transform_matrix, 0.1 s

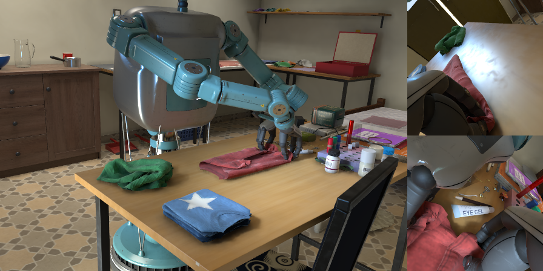R 512 146 14, -1 -3 -100, 6 100 -3, 2, tips 16 42 121, 20 59 124, 5 60 123. L 409 149 15, -1 -9 -100, 6 99 -9, 1, tips 16 -41 121, 21 -56 124, 4 -58 123. Base. Camera 1250 -905 440, -72 64 -28, 66 75 4
right matrix: -0.998 0.062 -0.005 0.512 0.062 0.998 -0.032 0.146 0.003 -0.032 -0.999 0.014; gripper: 0.002; thumb: 0.016 0.042 0.121; index: 0.020 0.059 0.124; middle: 0.005 0.060 0.123
left matrix: -0.998 0.058 -0.008 0.409 0.059 0.995 -0.086 0.149 0.003 -0.087 -0.996 0.015; gripper: 0.001; thumb: 0.016 -0.041 0.121; index: 0.021 -0.056 0.124; middle: 0.004 -0.058 0.123
base: 0.000 0.000 0.000

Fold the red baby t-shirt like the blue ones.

right matrix: -0.998 0.062 -0.006 0.513 0.062 0.998 -0.033 0.143 0.004 -0.033 -0.999 0.012; gripper: 0.000; thumb: 0.018 0.062 0.112; index: 0.020 0.043 0.118; middle: 0.004 0.054 0.121
left matrix: -0.998 0.059 -0.009 0.408 0.059 0.995 -0.085 0.147 0.004 -0.085 -0.996 0.014; gripper: 0.000; thumb: 0.018 -0.060 0.113; index: 0.020 -0.043 0.119; middle: 0.004 -0.052 0.121
